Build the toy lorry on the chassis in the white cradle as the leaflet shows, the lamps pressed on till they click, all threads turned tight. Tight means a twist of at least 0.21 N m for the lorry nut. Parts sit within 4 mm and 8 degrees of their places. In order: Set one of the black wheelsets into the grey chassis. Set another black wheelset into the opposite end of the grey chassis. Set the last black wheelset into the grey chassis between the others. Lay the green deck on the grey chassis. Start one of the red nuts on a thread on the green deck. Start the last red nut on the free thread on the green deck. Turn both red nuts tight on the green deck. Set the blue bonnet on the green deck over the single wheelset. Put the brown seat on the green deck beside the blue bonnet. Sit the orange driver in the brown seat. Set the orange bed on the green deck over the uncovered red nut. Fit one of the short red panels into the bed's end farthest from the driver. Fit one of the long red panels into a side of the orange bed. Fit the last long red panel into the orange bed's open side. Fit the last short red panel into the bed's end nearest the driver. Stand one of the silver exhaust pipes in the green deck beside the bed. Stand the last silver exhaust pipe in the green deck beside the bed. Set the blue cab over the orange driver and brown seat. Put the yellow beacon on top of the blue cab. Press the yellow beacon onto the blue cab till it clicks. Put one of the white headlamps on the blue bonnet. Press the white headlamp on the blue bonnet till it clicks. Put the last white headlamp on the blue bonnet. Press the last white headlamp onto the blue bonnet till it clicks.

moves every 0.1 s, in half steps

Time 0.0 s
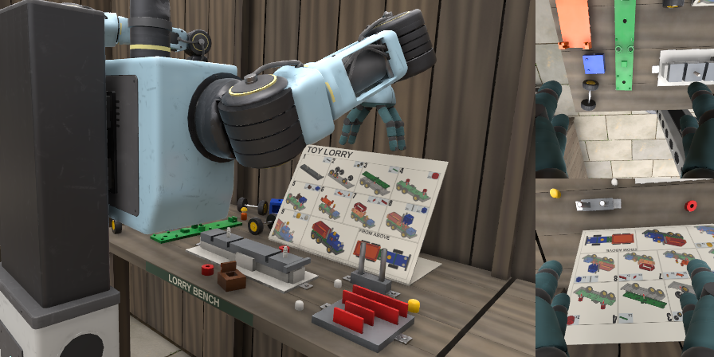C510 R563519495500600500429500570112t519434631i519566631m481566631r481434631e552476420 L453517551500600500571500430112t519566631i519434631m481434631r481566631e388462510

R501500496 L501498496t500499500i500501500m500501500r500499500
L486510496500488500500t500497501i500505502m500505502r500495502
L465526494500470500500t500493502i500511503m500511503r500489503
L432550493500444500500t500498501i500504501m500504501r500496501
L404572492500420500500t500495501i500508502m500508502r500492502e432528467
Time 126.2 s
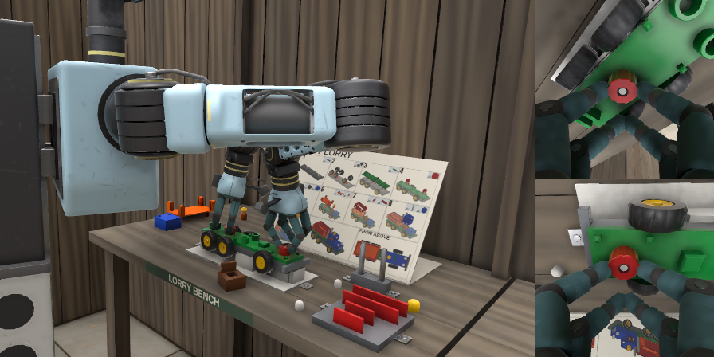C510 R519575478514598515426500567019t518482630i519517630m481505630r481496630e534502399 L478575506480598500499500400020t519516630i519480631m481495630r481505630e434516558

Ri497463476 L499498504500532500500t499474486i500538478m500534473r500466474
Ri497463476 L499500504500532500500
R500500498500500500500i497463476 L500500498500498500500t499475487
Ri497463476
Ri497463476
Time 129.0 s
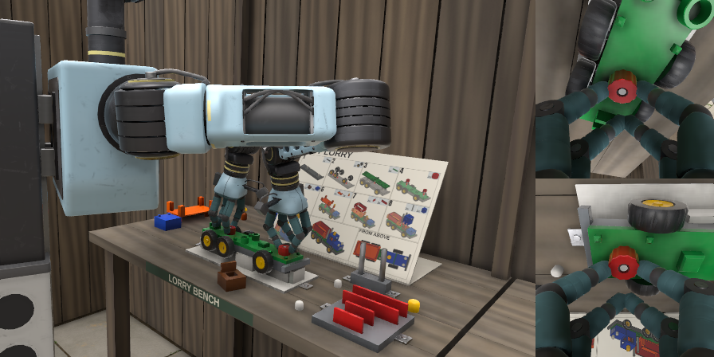C510 R519575478514598515426500567019t518482630i519517630m481505630r481496630e534502399 L478575507480598508465500406019t520515630i519480631m481495630r481505630e436516557

Ri496463476 Li502538477
Ri496463476 Li503538477
Rt501521491i498464477m500466474r500534474 Lt499477489i502537479m500533475r500468476
R500498498t500510497i498481492m500482490r500518490 L500498500t499488495i502519492m500517490r500483490
Rt500499500i500501500m500501500r500499500 L500498500500504500500t500501500i500499500m500499500r500501500
Rt500498500i500502500m500504500r500496500 Lt500502500i500498500m500496500r500504500
Rt500496500i500504500m500506500r500494500 Lt500504500i500496500m500494500r500506500
Rt500491500i500508500m500516500r500484500 L498498500t499509500i500490500m500483500r500517500
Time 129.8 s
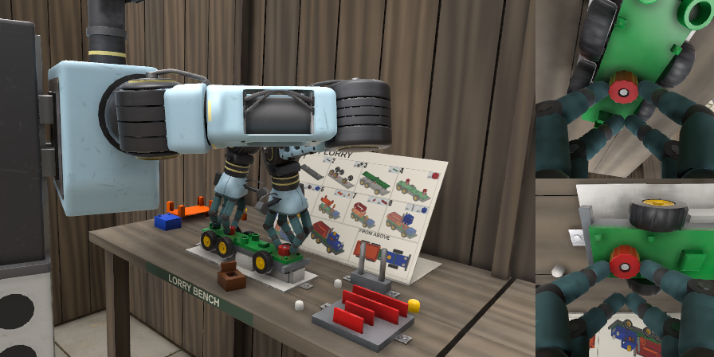C510 R519575478514598515426500567025t518479630i519521630m481509631r481492631e534502399 L479575508480598508464500407025t520519630i519478631m481492630r481509630e436516558

Ri500509500m500517500r500483500 Lt499510500i500491500m500483500r500517500
Rt500498501i500506501r500486500 Lt499506500i500497500r500513500
Ri500499501m500507500 Lt500500501i500503500m500493500r500507500
R498498500 Lm500494501
Lr500501500
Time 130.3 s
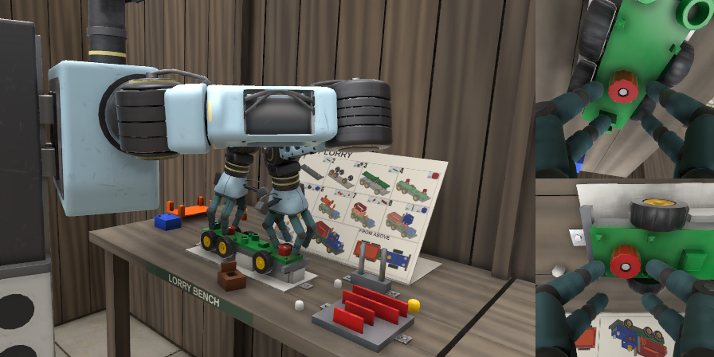C510 R519575478514598515426500567036t518475631i519527631m481525631r481475631e534502399 L479575507480598508464500407037t519526631i519473631m481478630r481525630e436516558

Rr500500501 L498498500t500499500m500494502r500500501
R498496500
R498484498r500501500 L498484502m500494502
R501462496 L496462503500498500500m500494501
R508446481 L489448511504478497500
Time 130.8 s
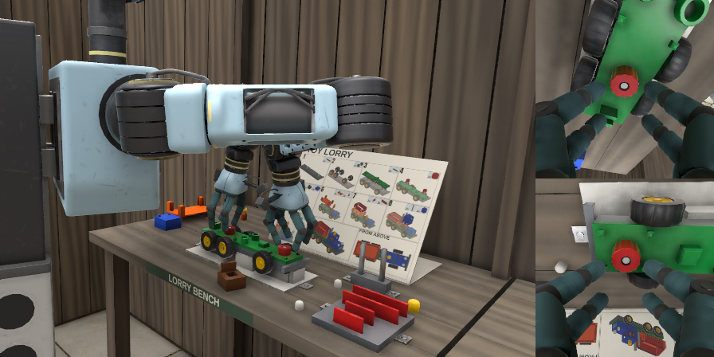C510 R519572478514598515426500567034t518475631i519525631m481525631r481475631e534501398 L478572508481598507465500406034t519525631i519475631m481473632r481525631e436515558

R522438456498500504500 L479446522509450493500m500501500
R544442425495500505500 L467460534513418490500
R561450397491500507500 L458478543518396488500
R572456378489500509500 L454494549518384488500
R577460369489500509500e471492375 L451502552520380488500
